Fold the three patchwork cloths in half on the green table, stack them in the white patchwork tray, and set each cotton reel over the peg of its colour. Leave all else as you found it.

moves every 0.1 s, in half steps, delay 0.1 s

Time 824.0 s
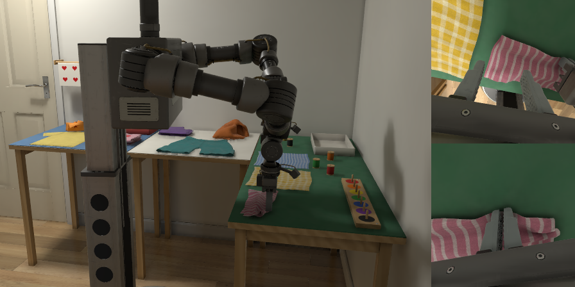C514 R548646572500600499483499402004e542544521 L553618610500600500483500402052e548514659

R525502496
R525502496
R525502496
R524502494
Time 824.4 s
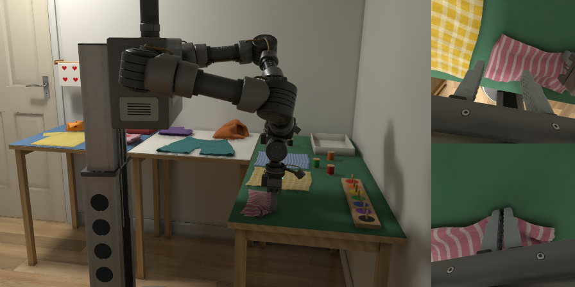C514 R552646571500600499482499402005e543544521 L554618610500600500483500402052e548514659

R522502496
R520502496
R520502496
R517502496
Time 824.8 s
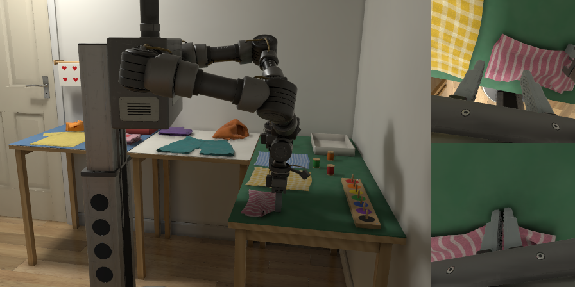C514 R556646571500600500482499402005e543543522 L554618610500600500483500402052e548514659

R513502498
hold
hold
hold
R500488497501500499500
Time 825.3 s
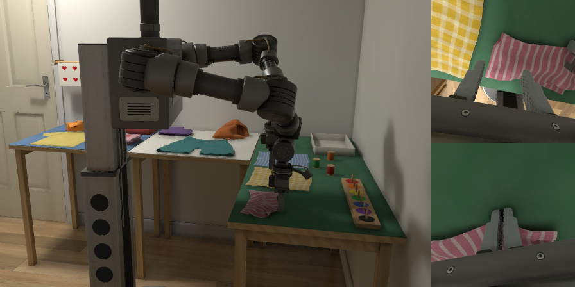C514 R557646570500600499482499402004e543543522 L554618610500600500483500402052e548514659

R497474495
R488460487
R478456480
R471458472
